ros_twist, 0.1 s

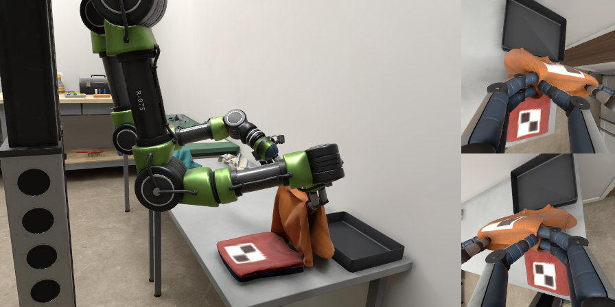R 543 -254 1011, 45 36 -82, -1 -91 -41, 0, tips 0 -8 143, 12 7 144, -12 8 145. L 544 -112 1012, 45 -36 -81, 0 -91 41, 0, tips 0 8 143, 12 -8 145, -12 -8 145. Base. Camera -34 -954 1372, 41 87 -27, 91 -41 5

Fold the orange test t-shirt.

right_twist: {linear: {x: -0.085, y: -0.005, z: -0.021}, angular: {x: -0.05, y: -0.13, z: -0.03}}
right_gripper: {position: 0.000}
right_thumb: {thumb_x: 0.000, thumb_y: 0.000, thumb_z: 0.000}
right_index: {index_x: 0.000, index_y: 0.000, index_z: 0.000}
right_middle: {middle_x: 0.000, middle_y: 0.000, middle_z: 0.000}
left_twist: {linear: {x: -0.097, y: -0.004, z: -0.016}, angular: {x: 0.06, y: -0.11, z: 0.03}}
left_gripper: {position: 0.000}
left_thumb: {thumb_x: 0.000, thumb_y: 0.000, thumb_z: 0.000}
left_index: {index_x: 0.000, index_y: 0.000, index_z: 0.000}
left_middle: {middle_x: 0.000, middle_y: 0.000, middle_z: 0.000}
cmd_vel: {linear: {x: 0.000, y: 0.000}, angular: {z: 0.00}}
